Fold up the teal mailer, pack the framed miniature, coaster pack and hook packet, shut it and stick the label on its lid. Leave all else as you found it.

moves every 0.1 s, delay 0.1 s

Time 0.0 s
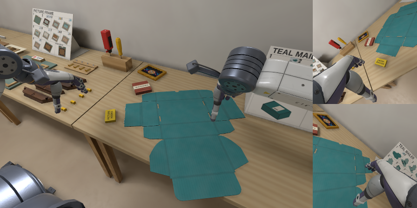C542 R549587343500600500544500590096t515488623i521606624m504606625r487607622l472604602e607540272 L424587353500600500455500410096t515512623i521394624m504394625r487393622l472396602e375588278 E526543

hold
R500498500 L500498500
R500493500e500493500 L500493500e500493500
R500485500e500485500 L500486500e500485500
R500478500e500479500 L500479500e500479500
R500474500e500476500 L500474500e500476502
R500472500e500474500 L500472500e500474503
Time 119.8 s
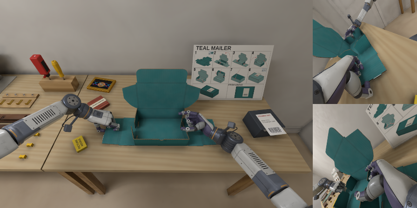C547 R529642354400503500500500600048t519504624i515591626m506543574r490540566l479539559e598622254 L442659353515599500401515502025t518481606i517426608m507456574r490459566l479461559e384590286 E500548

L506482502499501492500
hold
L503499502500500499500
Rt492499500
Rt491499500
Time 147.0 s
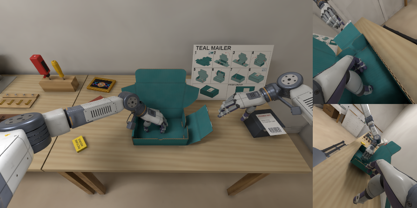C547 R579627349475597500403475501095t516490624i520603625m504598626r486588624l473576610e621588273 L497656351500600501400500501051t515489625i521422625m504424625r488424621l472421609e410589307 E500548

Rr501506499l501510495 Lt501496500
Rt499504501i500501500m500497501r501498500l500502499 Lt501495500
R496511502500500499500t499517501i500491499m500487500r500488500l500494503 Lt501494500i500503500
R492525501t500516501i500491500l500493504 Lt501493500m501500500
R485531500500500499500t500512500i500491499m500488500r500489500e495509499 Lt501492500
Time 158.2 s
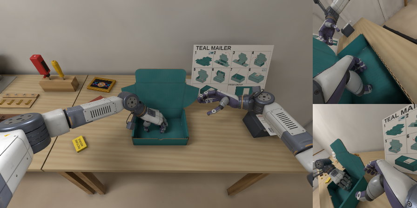C547 R553627365410537477474496597070t515504624i521589625m504589625r487589622l473590609e611601275 L497656351501600501400501501049t515486624i521422625m504423625r488424621l472421609e410589307 E500548

R473504501496510508500 Li500502501
R476502493 Lt501488499
R486502487i501502500m500501500 Li500503500
R494502484500499500500i500501500e509498487 Lt501489499m500499500
R496502483 Li500504500m500498500
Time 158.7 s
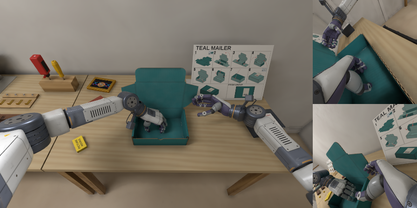C547 R545628362404526489489500599070t515504624i521589625m503589625r487589622l473590609e610608264 L497656351501600501400501501041t515480624i521423626m504426625r488424621l472421609e410589307 E500548

R495503483 Lt501493499
R495504485 Lt501495500
R495504487 Lt501498500i500504500
R493503488 Lt501500500
R489502490 Lt501501500
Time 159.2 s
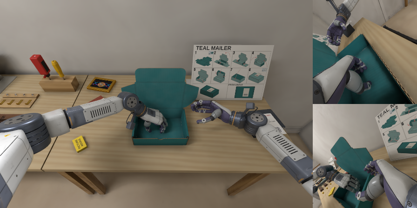C547 R542629354404526488487499599070t515504624i521589625m504590625r487589622l473590609e613608259 L497657351501600500400501500038t515477624i521423626m504424625r488424621l472421609e410589307 E500548

R487500493 Lt501502501
R486500496 Lt500502501
R487499499 Lt500503501i500504500
R488499501 Lt500505501
R493500503 Lt500505501
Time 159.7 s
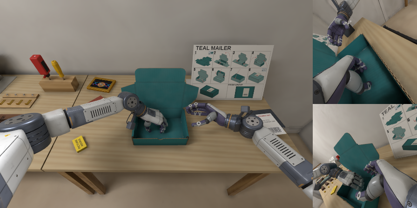C547 R536628351404526488487499599070t515504624i521589625m504590625r487589622l473590609e613608257 L497656351501600501400501500039t515478624i521424626m504424625r488424621l472421609e410589307 E500548

R504501506 Lt500506501i500503499
R516501511 Lt500507501
R526501519 Lt500508501
R525501522 Lt500509501
R516501516 Lt500510501
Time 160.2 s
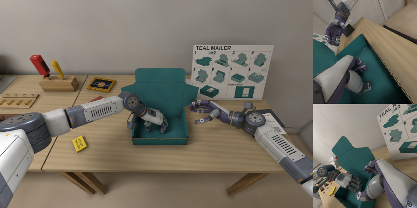C547 R542628356404526488487499599070t515504624i521589625m504590625r487589622l473590609e612608259 L497657351500600501400500500038t515478624i521426625m504424625r488424621l472421609e410589307 E500548

R505501507 Lt500510501i500499501
Lt500511501
Li500498501m500499501
R500502502 Lt500512501i501497501
R510502505 Li501496501
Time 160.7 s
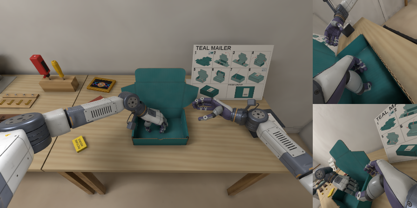C547 R545628358404526488487499599070t515504624i521589625m504590625r487589622l473590609e612608261 L497657351500600501400500501038t515479624i521427625m504425625r488424621l472421609e410589307 E500548

R522502509e504494505 Lt500513501i501495501m500498501
R527501516 Lt500514501
R522501522 Li500494501
R509501525499499500500
R498502526 Li500493500
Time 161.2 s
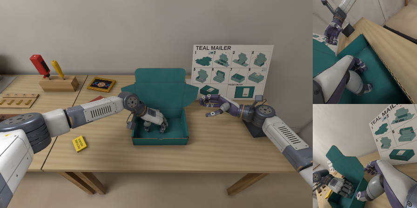C547 R554628364404526488487499599070t515504624i521589625m504590625r487589622l473590609e612606265 L497656351500600501400500500044t515485624i521426625m504424625r488424621l472421609e410589307 E500548

R488502520
R481501512 Lt500506500i500493500m500499500
R479501502 Lt500504500
R479501496 Lt500502500
R486502489 Lt500500501
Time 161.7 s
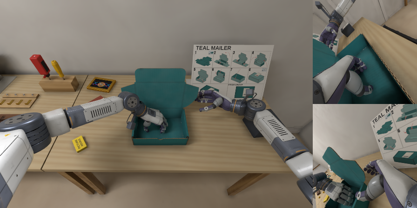C547 R547628370404526487486500599070t515504624i521589625m504590625r487589622l473590609e607607273 L497656351500600501400500501051t515489624i521422625m504423625r488424621l472421609e410589307 E500548

R493502484 Lt500499501i500498501
R499502482 Lt500498501
R499503481500500500500 Lt500497501
R498504482i500498500e510498484 Lt500496500i500499501m500501501
R497504484i500497500 Lt500495500
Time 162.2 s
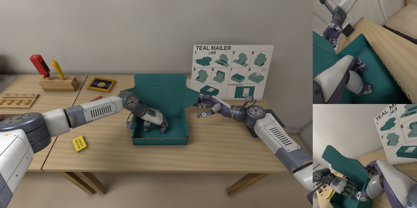C547 R544628361404526487487500599072t515504624i521591625m504591625r487589622l473590609e610608265 L497656351500600501400500500050t515488625i521422626m504422625r488424621l472421609e410589307 E500548

R494504487 Lt500495499
R491503488m500498500 Lt500493499i501500500m500501500
R488502490i500497501m500497501 Lt500492499
R486501492 Lt500491500
R484500495 Lt500490500i500501500m500502500
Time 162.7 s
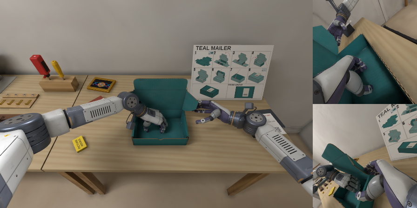C547 R541629354404526488487500599070t515504624i521590625m504589625r487589622l473590609e613608259 L497657351501600501400501500051t515488624i521422626m504423625r488424621l472421609e410589307 E500548

R484499497i501498500 Lt500489499
R485499500m500501500 Lt500488499i500502500
R488499502 Lt500487499
R498499505 Li500503500
R509500508 Lt500490499m500502500
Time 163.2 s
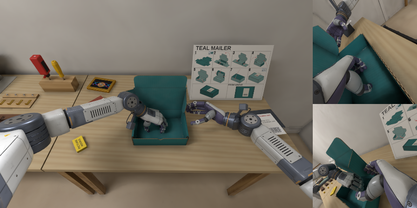C547 R536628353404526487487500599070t515504624i521589625m504589626r487589622l473590609e612608259 L497657351501600501400501500044t515482624i521422625m504423625r488424621l472421609e410589307 E500548

R520501516 Lm500502500
R526501524 Li500504500
R521501521 Lt500496500
R511501512i500501500 Lt500498500i500504500
Lt500499501i500504500
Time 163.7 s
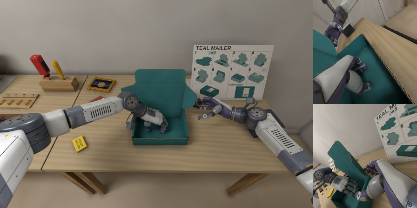C547 R545628360404526487486500599069t515504624i522588626m504589626r487589622l473590609e611608263 L497657351501600501400501500039t515478624i521423625m504424625r488424621l472421609e410589306 E500548

Lt500500501
Lt500501501
R501501501502498497500t500509500i499492500m500492500r500492500l499493500 L496507498t500510501i500497500m500493500r500492500l500493500
R504498497509491487500t500513500i499489500m500488500r500488500l499489500 L496487499t500526500i500483500m500478499r500483501l500485498
R508495493515485478500t500512500i500489500m500488499r500488500l499489500 L495464500t501539497i500468497m500464498r500476501l500479494
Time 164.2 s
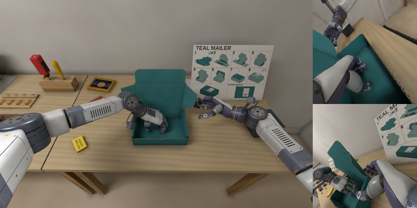C547 R545628360405529485484498599060t515509624i521584626m504585626r487585622l473585610e611607263 L496656351500600500400500501045t514481625i521421626m504421625r488419622l472416609e410589306 E500548

R510492490519482474500t500510500m500494499r500495500l500496500e517474512 L494446502500498500500i500475497m500474499r500481500e483473505
R510492487519481473500t500503500i500495500m500494500r500495500l500496500 L490448499500495500500t501512498i500489498m500490500r500489499l500491496e480472502
R509492487519480473500t500502500i500501500m500496500r500496500 L482459498500490500500t500501500i500500501r500494499l500496498
R508494487519480472500i500498500m500499500 L472470498500485500500t500497501m500503501
R507495487519481473500t501510498i500493499m500498499 L462482497500479500500l500499499
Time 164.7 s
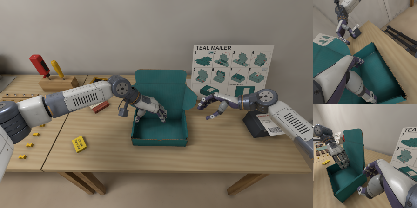C547 R551626354436573476449483585040t515519624i521576626m504573625r487574622l472575609e618596268 L491634350500600500400500491096t515514622i521394624m504392625r488394622l472396603e401578307 E500548

R508494486520481473500t500501500i500498500m500499500 L455489496500474500500m500501500
R508494485519481473500t500509498i500496499m500497499 L451495495500472500500
R507495487517483476500t499497501i500501500m500500501 L448497496500472500500
R504498493510489486500 L446498500499473500500
R502500497503496495500 L445499503499474500500e470488467
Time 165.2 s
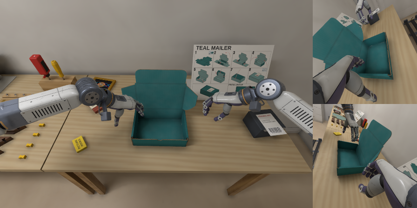C547 R557625348481598491420490559031t515525624i521571625m504571625r487573622l472575609e624586268 L467630349500600501414500448096t515512623i521394624m504394625r488394622l473399604e381572293 E500548

R500501500 L444500506500475500500
L443500507500477500500
L442500508500478500500
L441500510500477500500
L442501510500477500500
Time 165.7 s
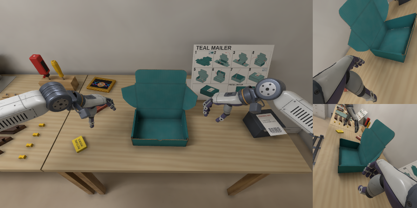C547 R557625347483598491419491558035t515522625i521572625m504572626r487573622l472575609e624586268 L438629352500600500443500418096t515512623i521394624m504394625r488394622l473399604e368567276 E500548

L442501510500478500500
L441500509500478501500
L448500508500480501500
L469500505500488500500
hold
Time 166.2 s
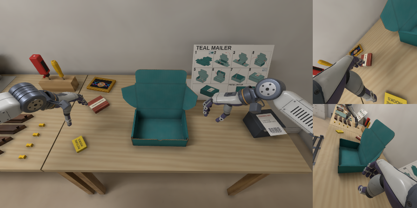C547 R557625347483598491419491558035t515522625i521572625m504572626r487573622l472575609e625586268 L411629357500600500477500403096t515512623i521394624m504394625r488394622l473399604e362564265 E500548

hold
hold
hold
hold
L500500499
R500499499 L500499498
